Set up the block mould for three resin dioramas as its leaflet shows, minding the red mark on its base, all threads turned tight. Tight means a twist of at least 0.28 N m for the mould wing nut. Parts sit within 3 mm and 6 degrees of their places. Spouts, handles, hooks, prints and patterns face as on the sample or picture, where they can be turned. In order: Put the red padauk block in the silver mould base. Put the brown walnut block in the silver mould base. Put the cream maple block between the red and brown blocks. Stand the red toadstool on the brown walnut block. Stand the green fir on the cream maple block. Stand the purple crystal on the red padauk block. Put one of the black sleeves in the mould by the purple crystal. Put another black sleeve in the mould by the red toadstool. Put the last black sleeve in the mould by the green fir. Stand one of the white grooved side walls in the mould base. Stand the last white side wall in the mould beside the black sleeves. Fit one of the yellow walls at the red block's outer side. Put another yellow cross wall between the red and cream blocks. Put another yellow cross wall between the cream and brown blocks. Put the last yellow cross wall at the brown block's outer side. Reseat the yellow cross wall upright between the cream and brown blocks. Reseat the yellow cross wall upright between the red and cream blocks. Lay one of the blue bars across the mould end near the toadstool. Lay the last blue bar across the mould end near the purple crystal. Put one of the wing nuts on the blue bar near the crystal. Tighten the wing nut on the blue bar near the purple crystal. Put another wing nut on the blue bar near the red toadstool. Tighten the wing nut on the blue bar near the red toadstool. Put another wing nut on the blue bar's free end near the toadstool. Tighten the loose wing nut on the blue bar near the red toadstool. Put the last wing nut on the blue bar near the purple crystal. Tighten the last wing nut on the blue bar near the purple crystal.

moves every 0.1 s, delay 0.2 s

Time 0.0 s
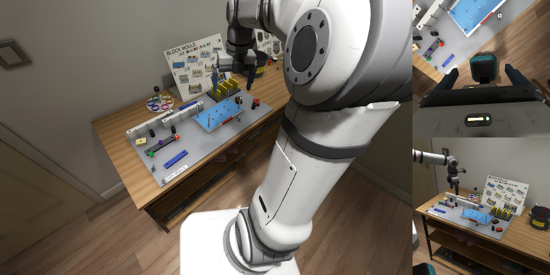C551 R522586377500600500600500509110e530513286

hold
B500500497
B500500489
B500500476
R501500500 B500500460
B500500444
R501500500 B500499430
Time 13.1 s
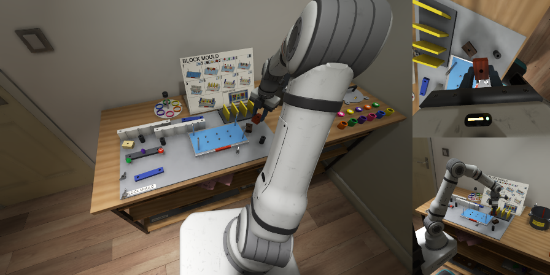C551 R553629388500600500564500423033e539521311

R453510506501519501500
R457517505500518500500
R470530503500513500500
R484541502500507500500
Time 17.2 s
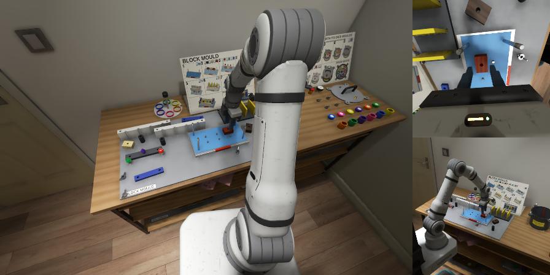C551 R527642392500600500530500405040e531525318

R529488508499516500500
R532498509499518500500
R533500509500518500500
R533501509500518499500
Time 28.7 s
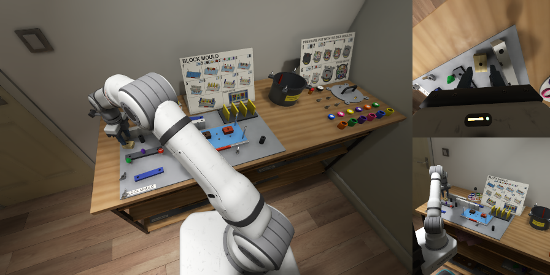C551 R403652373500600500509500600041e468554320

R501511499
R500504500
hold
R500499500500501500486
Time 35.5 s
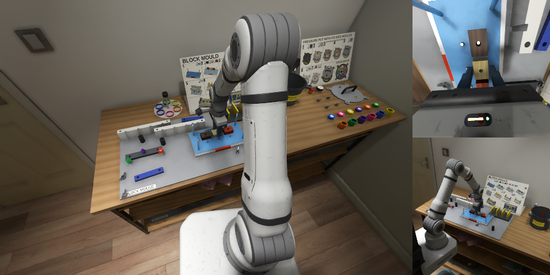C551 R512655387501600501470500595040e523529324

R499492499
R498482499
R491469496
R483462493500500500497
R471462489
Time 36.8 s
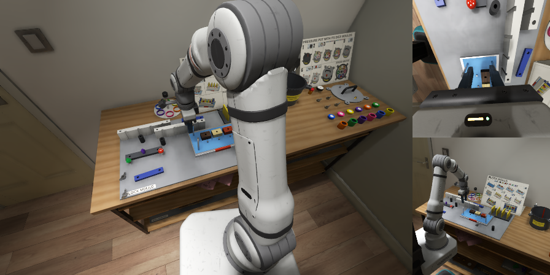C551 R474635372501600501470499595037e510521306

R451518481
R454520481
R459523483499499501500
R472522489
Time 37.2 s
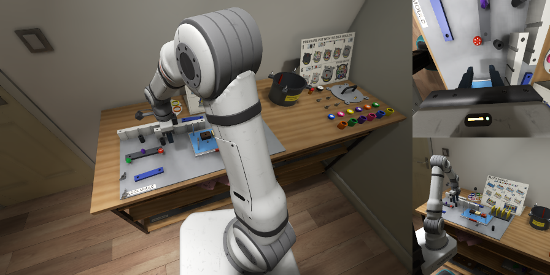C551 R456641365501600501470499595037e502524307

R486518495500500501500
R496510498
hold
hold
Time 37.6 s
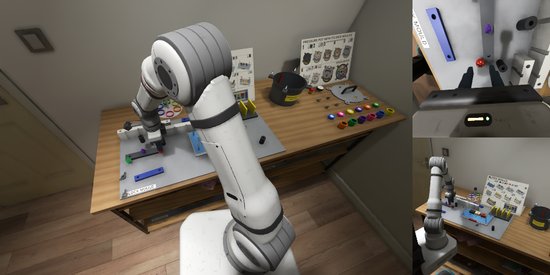C551 R446650361500600500470500595037e493529310

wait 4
R499504500
R498509499
R498514499
R499517499
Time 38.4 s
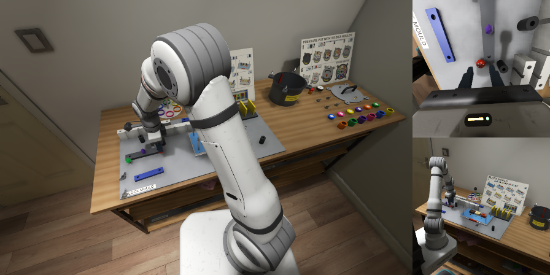C551 R446650361500600500470500595037e493530310

R500516499
R500512500
R500506500
hold
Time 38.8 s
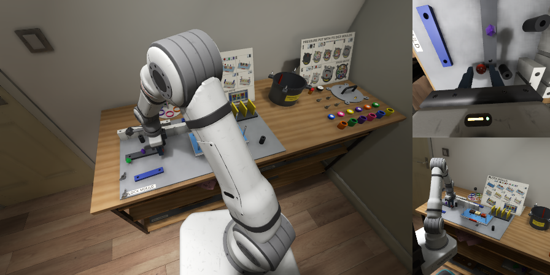C551 R445658360500600500470500595037e490533313

hold
R500499500500500500480
hold
hold
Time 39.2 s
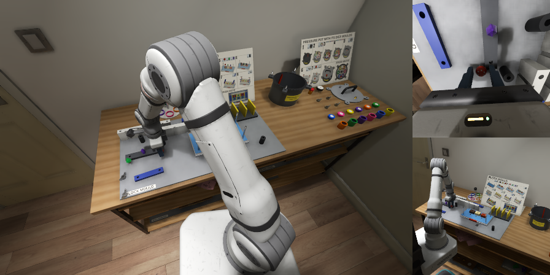C551 R445659360500600500470500595037e489533314

R500500500
hold
hold
R500492500
R501482500
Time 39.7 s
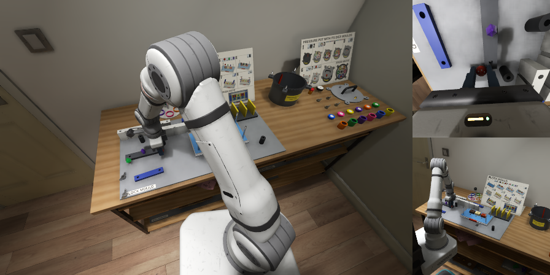C551 R445659360500600500470500595025e489533314

R507469503500499500500
R516462507
R529464513500497500500
R541472517500496500500
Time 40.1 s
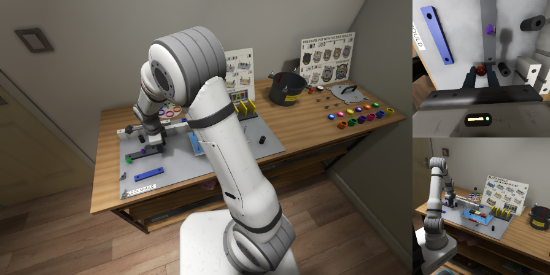C551 R447649361500600500469500595025e495528309

R547478520500495500500
R549481521500495499500
R549483521500495499500
R550485521500495500500
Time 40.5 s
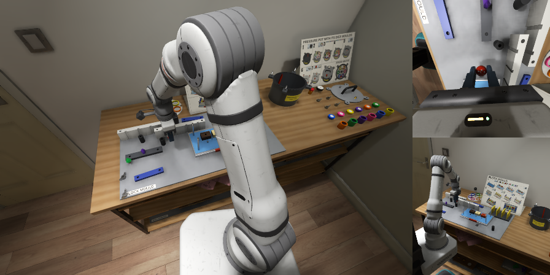C551 R464638368499600500463499593025e507522307

R551489522500495500500
R550495521500495499500
R543510519500495499500
R534524515
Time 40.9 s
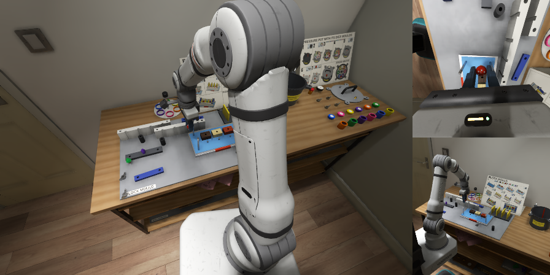C551 R485632377499600500457500590025e516521308

R519530508500498500500
R507526503
R501518500
R500511500
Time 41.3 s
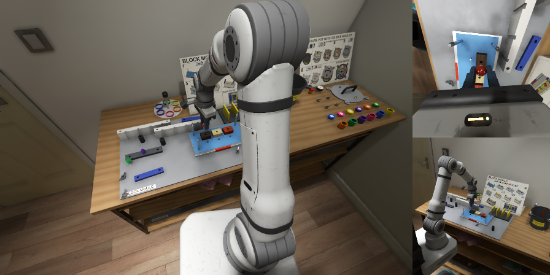C551 R497642382499600500453500588025e518524315

R500506500
hold
hold
R500500499
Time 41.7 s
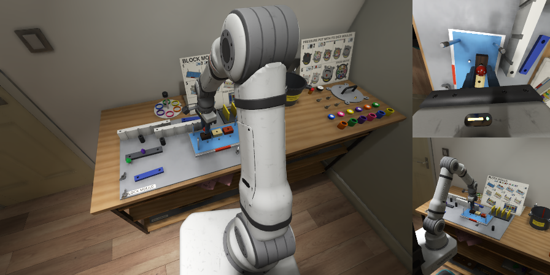C551 R498646382500600500453500588025e518525317

hold
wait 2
R500501500
R500503500501500500500
R501505500502501500500
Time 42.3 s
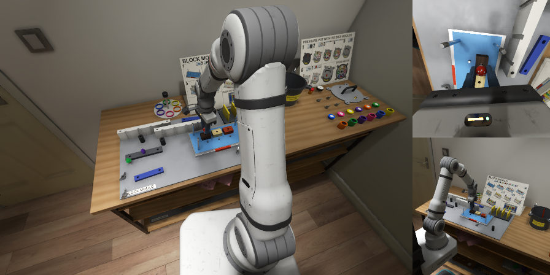C551 R498646382500600500453500588025e518525317

R501506500
R500505500501500500500
R500505500
R500505500
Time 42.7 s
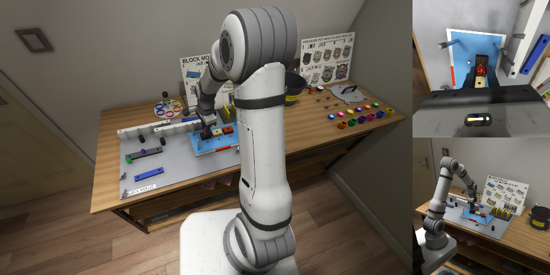C551 R498648383500600502453498588025e517526318

R500506500
R500506500
R500506500
R500505500
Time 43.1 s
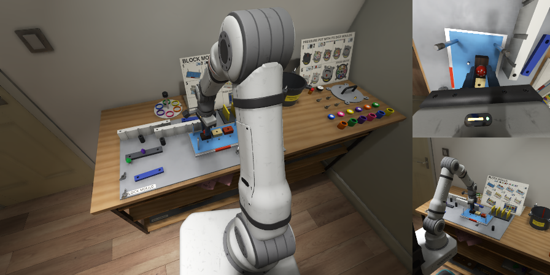C551 R498650383500600502453498588025e517526318

R500507500
R500510500
R500512500
R500514500
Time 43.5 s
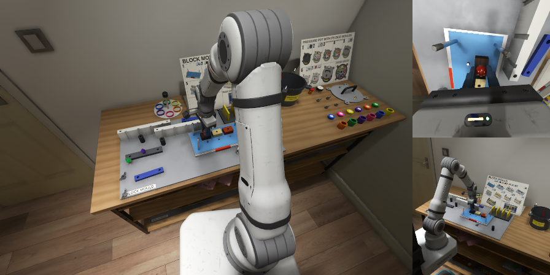C551 R498651383499600502453498588025e517527320

R500516500
R500518500
R499501502
R500501501
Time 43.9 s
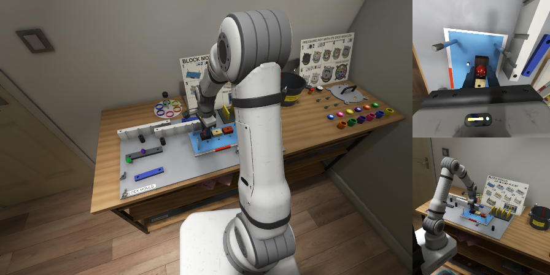C551 R497651383499600502453498588025e517527320

hold
hold
hold
hold
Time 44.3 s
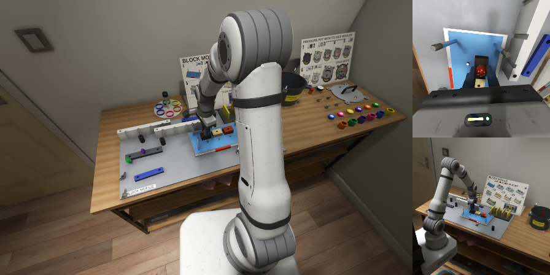C551 R498651383499600502453498588025e517526319

R500500500
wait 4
R500500500500500500510
R500500500500500500507
hold
hold
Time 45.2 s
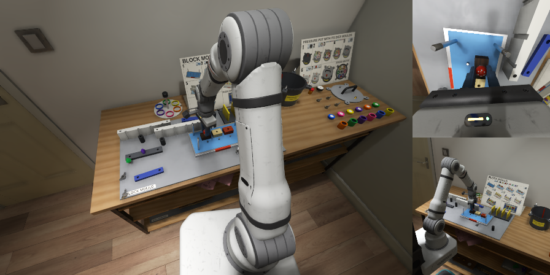C551 R498651383500600502453498588025e517526319

hold
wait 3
R500492499
R500482499
R500469499
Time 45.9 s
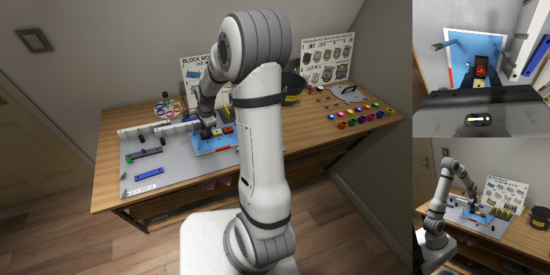C551 R498651383500600502453498588032e517526318

R497461498500500500504
R485462494500501500500
R470471489500502500500
R457489484499503500500
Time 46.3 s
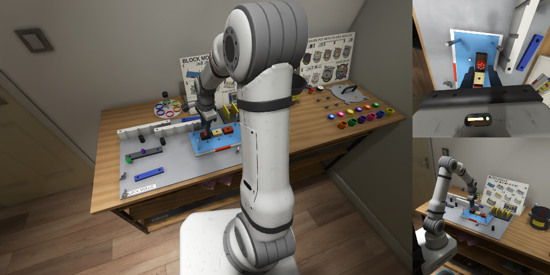C551 R497637382499600502453498588035e518521309

R451504480499503500500
R448510479499503500500
R447509479500503500500
R447508479500503500500
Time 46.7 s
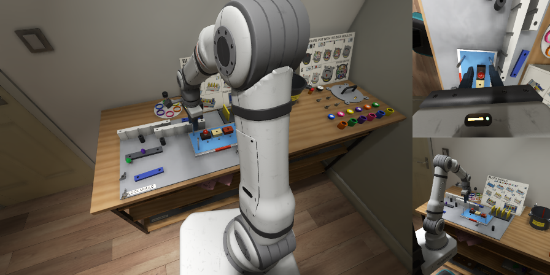C551 R478634375500600502457498590036e511521307

R447507479499503501500
R447508479499503501500
R447508479500503500500
R447508479500503500500
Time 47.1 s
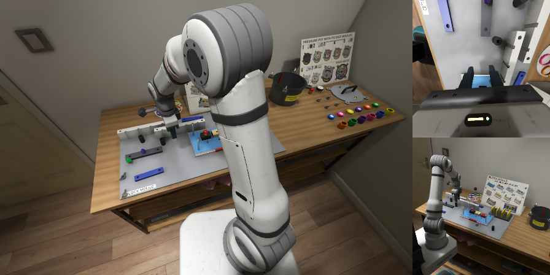C551 R456637366500600501461499592036e501524306

R447507479499503501500
R448508480499504501500
R448509480499504500500
R449511480500503500500
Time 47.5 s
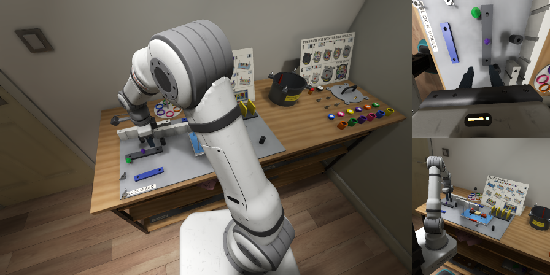C551 R433640357500600501465500594036e488530306

R454514481500502500500
R469517487500502501500
R484517494
R495510498
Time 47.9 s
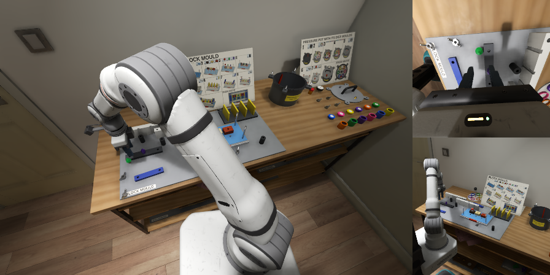C551 R413645349501600500469500595036e476537306

hold
hold
hold
hold
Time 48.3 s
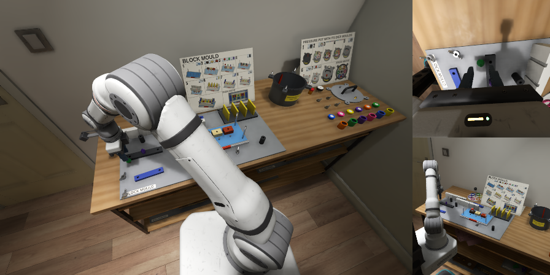C551 R411649348500600500470500595036e475538306

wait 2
R499505500
R498511499
R498517499
R499520499
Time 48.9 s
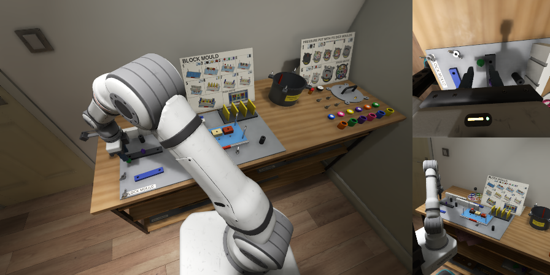C551 R411650349500600500470500595036e474539306

R500519499
R500515500
R501508500
hold
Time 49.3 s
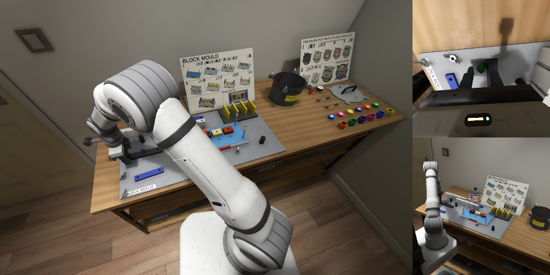C551 R410658348500600500470500595036e471543308

hold
R500499500500500500478
hold
hold
hold
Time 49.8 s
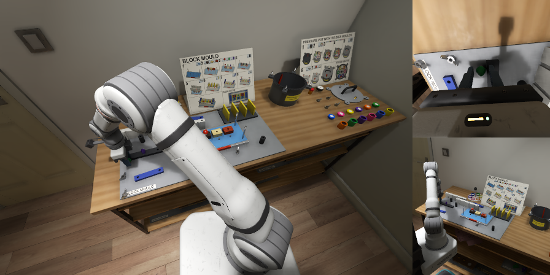C551 R410659348500600500470500595036e471543308

hold
hold
hold
R500500500500500500492
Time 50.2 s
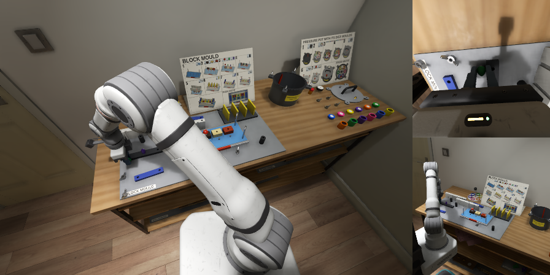C551 R410659348500600500470500595021e471543308

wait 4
R500492500
R501483500
R508470503
R517464507
R531468512
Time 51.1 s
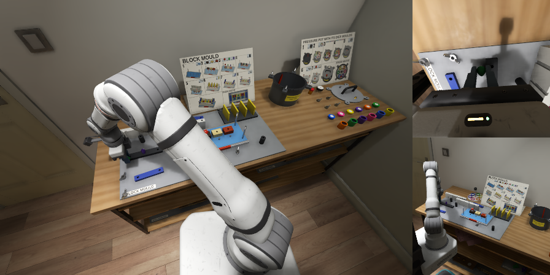C551 R412653349500600500470500595021e474539307

R543479516
R549487519
R551490519
R551491519
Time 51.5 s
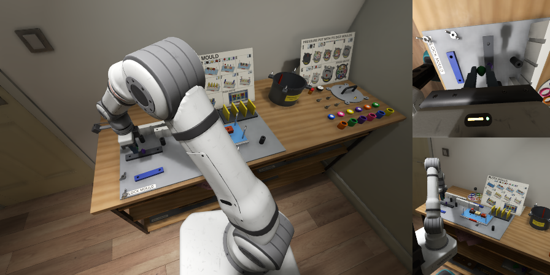C551 R428643355499600500470500595021e486531306

R551490520
R551490520
R552491519
R552491519
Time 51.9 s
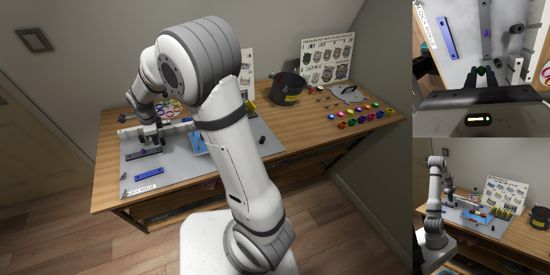C551 R447639362499600500470500595021e496526307

R551491520
R551491520
R551492520
R551494520
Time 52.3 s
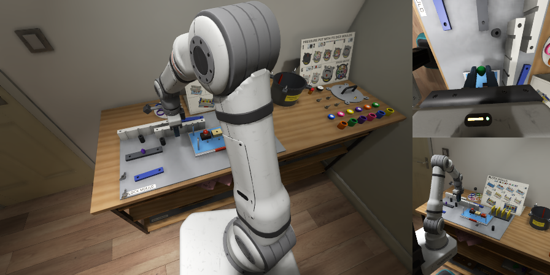C551 R471635371500600500470500595021e509522307

R551498520
R551504519
R551509519
R548516518
